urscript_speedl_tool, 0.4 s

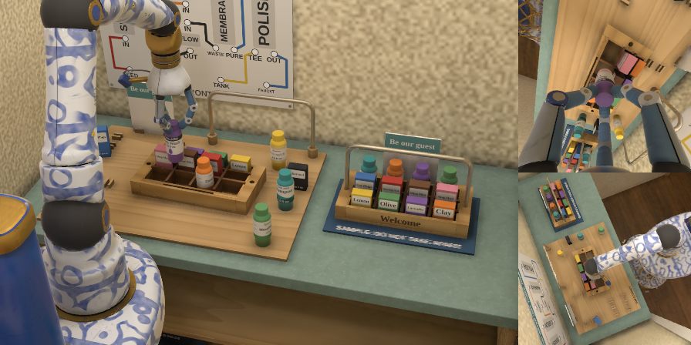R -220 897 1438, -2 100 0, 38 0 92, 22, tips 0 -19 146, 16 10 146, -16 9 146. Base. Camera 1091, -2 58 81, 100 3 0

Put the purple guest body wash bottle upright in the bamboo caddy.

speedl(in_tool([-0.022, -0.003, 0.084, 0.00, -0.01, -0.14]), a=5)
rq_move(243)
set_thumb([0.000, 0.000, 0.000])
set_index([0.000, 0.000, 0.000])
set_middle([0.000, 0.000, 0.000])
set_base([0.000, 0.000, 0.000])
